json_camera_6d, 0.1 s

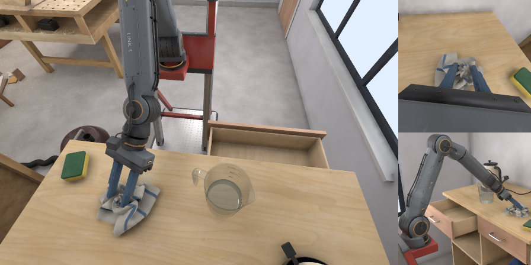R -237 190 529, -33 92 22, -87 -39 31, 43. Camera 1480, -2 -58 -81
{"arm": {"position": [-0.237, 0.190, 0.529], "rotation": [-0.367, 0.088, -0.926, -0.869, -0.389, 0.308], "gripper": 0.043}}

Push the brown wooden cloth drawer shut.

{"arm": {"position": [-0.237, 0.190, 0.529], "rotation": [-0.367, 0.088, -0.926, -0.868, -0.389, 0.308], "gripper": 0.053}}
